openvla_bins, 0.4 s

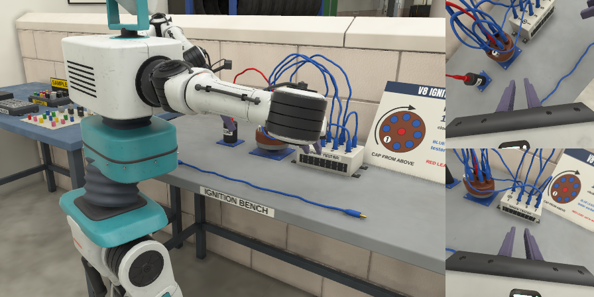R 261 2 1139, 40 40 82, 89 3 -45, 24. L 24 -77 1299, 43 72 54, 24 49 -84, 25. Base. Camera 521, -1 -94 -34

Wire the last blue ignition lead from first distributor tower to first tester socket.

127 172 80 84 97 78 49 95 149 122 133 143 197 49 128 128 128
